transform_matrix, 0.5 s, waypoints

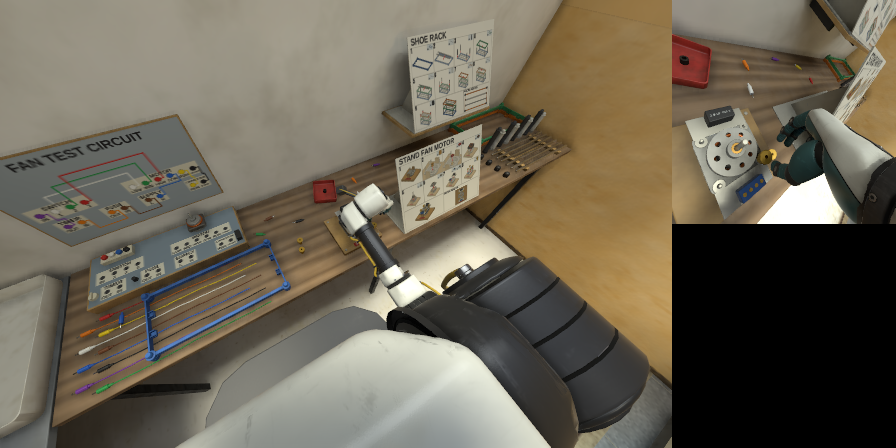R 418 -389 906, -1 0 -100, 55 -84 -1, 30, tips 15 24 124, 24 69 125, 6 69 125, -10 40 66, -21 39 60. Base. Head -29 55. Camera 53 -37 1553, 50 -28 -82, -49 -87 0
matrix: 0.836 0.549 -0.007 0.418 0.549 -0.836 0.002 -0.389 -0.005 -0.006 -1.000 0.906; gripper: 0.030; thumb: 0.015 0.024 0.124; index: 0.024 0.069 0.125; middle: 0.006 0.069 0.125; ring: -0.010 0.040 0.066; little: -0.021 0.039 0.060
base: 0.000 0.000 0.000
head: -0.507 0.958

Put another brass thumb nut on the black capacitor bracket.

matrix: 0.304 0.953 -0.005 0.414 0.953 -0.304 0.009 -0.403 0.007 -0.008 -1.000 0.896; thumb: 0.015 0.025 0.124
